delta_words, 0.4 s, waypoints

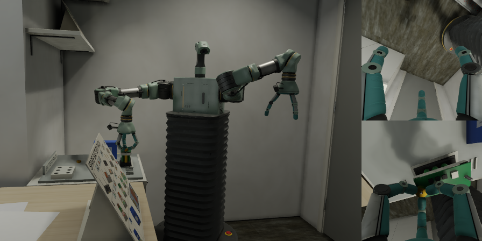R -273 369 1534, 0 100 0, 60 0 80, 19, tips 0 -18 132, 15 9 131, -14 9 131. L 471 137 1329, 0 100 0, -93 0 36, 142, tips 0 82 147, 71 -41 147, -71 -41 147. Base. Camera 470, 0 13 99, 100 -3 0

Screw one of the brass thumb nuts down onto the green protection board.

R right 1 near 1 cw 64 close 15t500511492i486492490m514491489 L right 0 tipaway 0 B500500500
